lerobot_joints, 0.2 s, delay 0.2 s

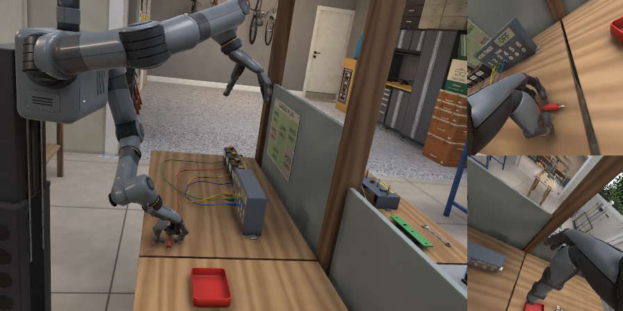R joints 95 44 -62 86 -111 88 -119, 585 22 511, 0 0 -100, 100 0 0, 96, tips 17 -13 122, 29 106 123, 6 107 125, -18 107 121. L joints 19 10 -78 82 -12 -91 119, 400 -32 8, 0 -3 -100, -81 -59 2, 15, tips 17 -25 107, 26 -68 109, 6 -44 75, -13 -40 66. Torso joints 869. Base. Camera 592 -1207 705, -2 95 -30, 99 6 13
{"right_j1.pos": 95.1, "right_j2.pos": 44.2, "right_j3.pos": -61.8, "right_j4.pos": 86.5, "right_j5.pos": -111.4, "right_j6.pos": 87.9, "right_j7.pos": -119.2, "right_grip.pos": 100, "right_thumb_x.pos": 16.8, "right_thumb_y.pos": -12.7, "right_thumb_z.pos": 121.9, "right_index_x.pos": 29.1, "right_index_y.pos": 106.0, "right_index_z.pos": 123.5, "right_middle_x.pos": 5.6, "right_middle_y.pos": 107.0, "right_middle_z.pos": 124.6, "right_ring_x.pos": -18.0, "right_ring_y.pos": 106.8, "right_ring_z.pos": 121.1, "left_j1.pos": 19.3, "left_j2.pos": 9.8, "left_j3.pos": -78.0, "left_j4.pos": 81.8, "left_j5.pos": -12.0, "left_j6.pos": -91.3, "left_j7.pos": 118.8, "left_grip.pos": 16, "left_thumb_x.pos": 17.3, "left_thumb_y.pos": -24.7, "left_thumb_z.pos": 107.3, "left_index_x.pos": 25.9, "left_index_y.pos": -68.4, "left_index_z.pos": 108.9, "left_middle_x.pos": 5.6, "left_middle_y.pos": -43.9, "left_middle_z.pos": 74.9, "left_ring_x.pos": -13.1, "left_ring_y.pos": -40.3, "left_ring_z.pos": 66.3, "t1.pos": 868.9, "forward.pos": 0.0, "left.pos": 0.0, "turn_left.pos": 0.0}

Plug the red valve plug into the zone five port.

{"right_j1.pos": 95.0, "right_j2.pos": 44.2, "right_j3.pos": -61.8, "right_j4.pos": 86.4, "right_j5.pos": -111.4, "right_j6.pos": 87.9, "right_j7.pos": -119.3, "right_grip.pos": 100, "right_thumb_x.pos": 16.8, "right_thumb_y.pos": -12.7, "right_thumb_z.pos": 121.9, "right_index_x.pos": 29.1, "right_index_y.pos": 105.9, "right_index_z.pos": 123.5, "right_middle_x.pos": 5.6, "right_middle_y.pos": 107.0, "right_middle_z.pos": 124.6, "right_ring_x.pos": -18.0, "right_ring_y.pos": 106.8, "right_ring_z.pos": 121.1, "left_j1.pos": 19.2, "left_j2.pos": 9.3, "left_j3.pos": -78.5, "left_j4.pos": 79.2, "left_j5.pos": -12.2, "left_j6.pos": -89.2, "left_j7.pos": 119.5, "left_grip.pos": 15, "left_thumb_x.pos": 17.5, "left_thumb_y.pos": -25.2, "left_thumb_z.pos": 107.1, "left_index_x.pos": 25.8, "left_index_y.pos": -67.6, "left_index_z.pos": 108.8, "left_middle_x.pos": 5.6, "left_middle_y.pos": -43.9, "left_middle_z.pos": 75.0, "left_ring_x.pos": -13.3, "left_ring_y.pos": -40.3, "left_ring_z.pos": 66.5, "t1.pos": 868.8, "forward.pos": 0.0, "left.pos": 0.0, "turn_left.pos": 0.0}
